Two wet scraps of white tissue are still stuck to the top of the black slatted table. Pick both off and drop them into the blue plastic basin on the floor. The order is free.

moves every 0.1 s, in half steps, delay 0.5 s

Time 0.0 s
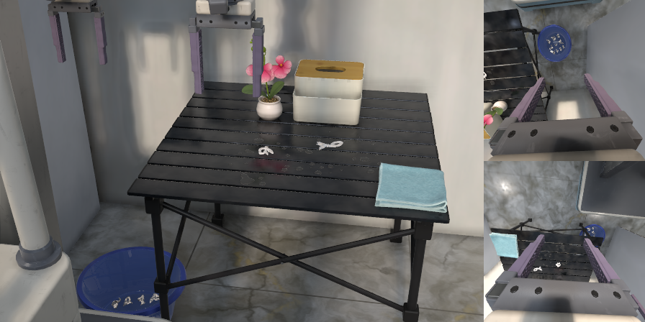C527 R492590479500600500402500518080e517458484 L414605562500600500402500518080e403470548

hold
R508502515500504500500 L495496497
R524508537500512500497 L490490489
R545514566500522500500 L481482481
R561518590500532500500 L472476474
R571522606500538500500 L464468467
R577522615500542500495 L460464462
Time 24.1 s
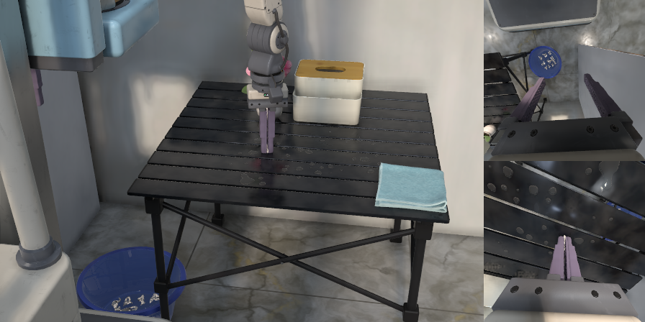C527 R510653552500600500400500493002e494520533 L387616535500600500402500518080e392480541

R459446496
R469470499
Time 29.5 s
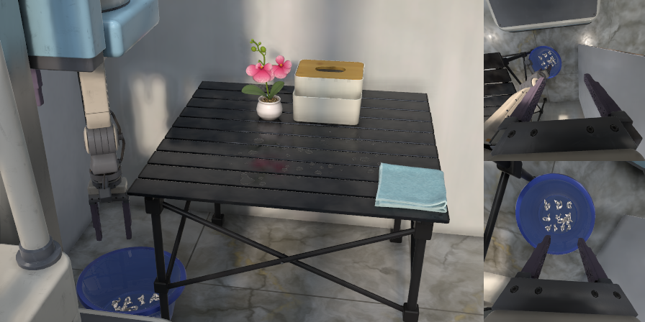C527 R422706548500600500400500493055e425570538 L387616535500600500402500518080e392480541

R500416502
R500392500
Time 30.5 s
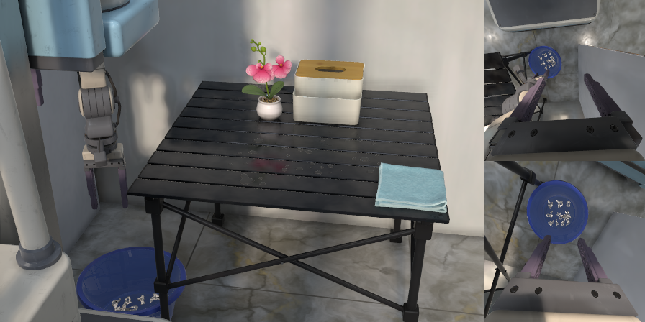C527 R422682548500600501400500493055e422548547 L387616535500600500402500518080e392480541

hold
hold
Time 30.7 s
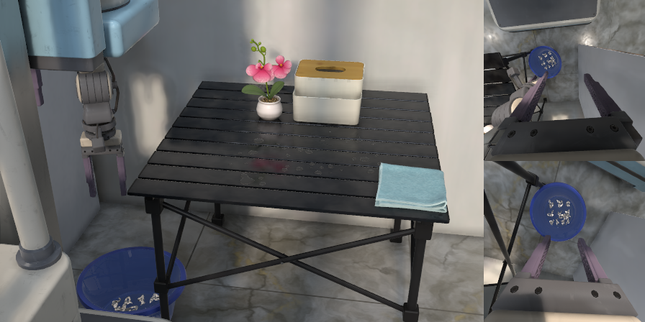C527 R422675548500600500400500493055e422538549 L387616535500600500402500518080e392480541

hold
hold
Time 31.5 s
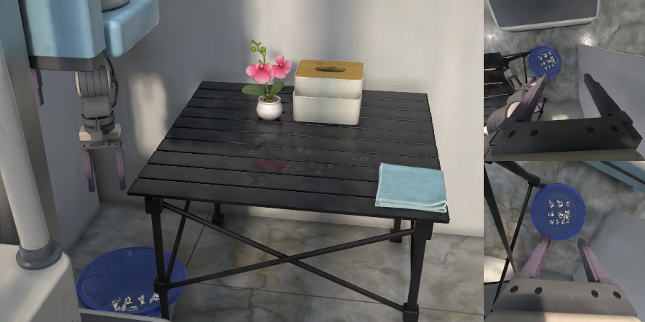C527 R422674548500600500400500493055e422536549 L387616535500600500402500518080e392480541

hold
hold
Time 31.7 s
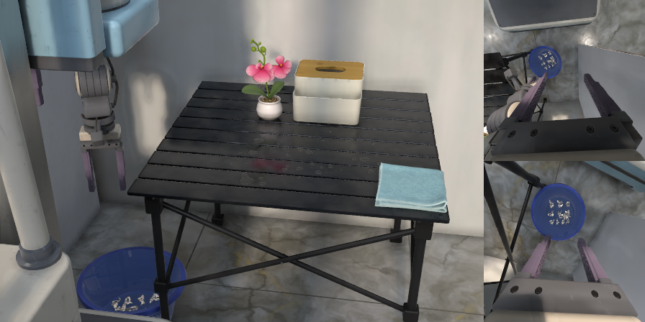C527 R422674548500600500400500493055e422536549 L387616535500600500402500518080e392480541

hold
hold
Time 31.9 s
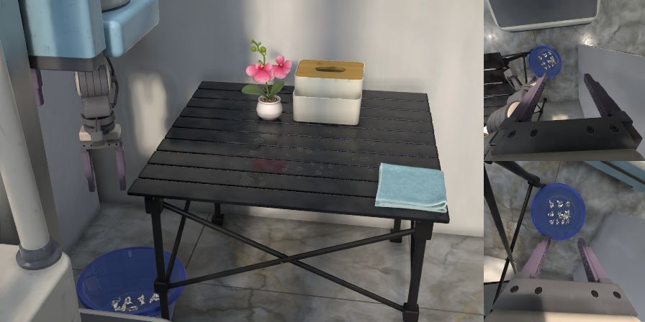C527 R422674548500600500400500493055e422536549 L387616535500600500402500518080e392480541

hold
hold
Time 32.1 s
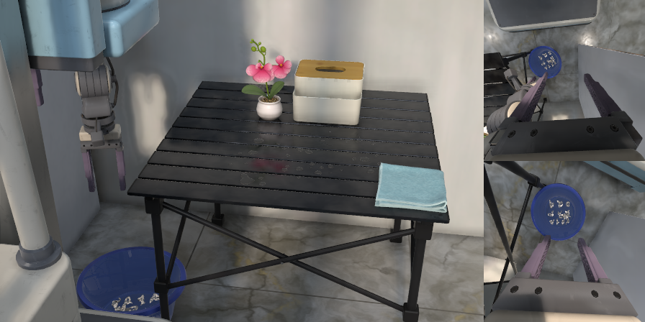C527 R422674548500600500400500493055e422536549 L387616535500600500402500518080e392480541

hold
hold
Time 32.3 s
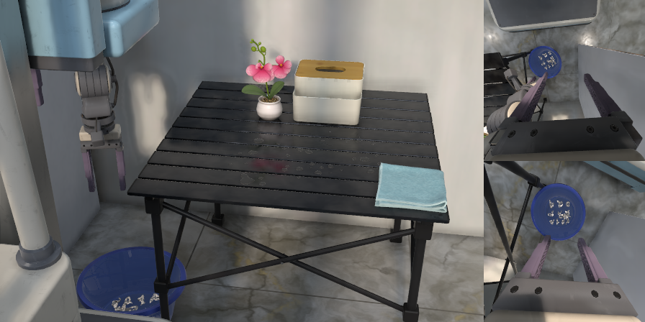C527 R422674548500600500400500493055e422536549 L387616535500600500402500518080e392480541

done
